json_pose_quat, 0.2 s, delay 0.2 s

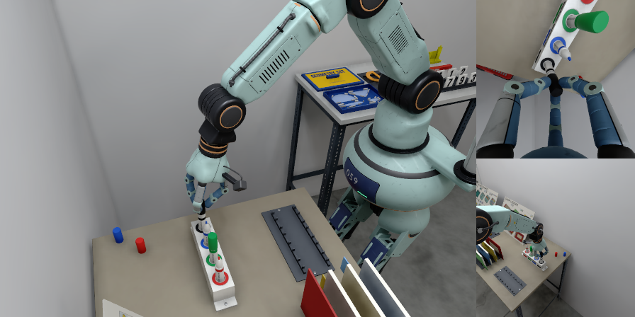R 587 15 135, 24 -2 -97, 96 -13 24, 15, tips 0 -17 146, 13 7 145, -13 7 146. Base. Camera 772 593 759, -34 -70 -63, -90 44 0
{"arm": {"position": [0.587, 0.015, 0.135], "rotation": [0.086, 0.746, 0.655, 0.082], "gripper": 0.015, "thumb": [0.000, -0.017, 0.146], "index": [0.013, 0.007, 0.145], "middle": [-0.013, 0.007, 0.146]}, "base": [0.000, 0.000, 0.000]}

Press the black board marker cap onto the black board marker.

{"arm": {"position": [0.586, 0.014, 0.115], "rotation": [0.087, 0.746, 0.655, 0.083], "gripper": 0.000, "thumb": [0.000, -0.003, 0.138], "index": [-0.004, -0.003, 0.134], "middle": [0.005, -0.002, 0.135]}}
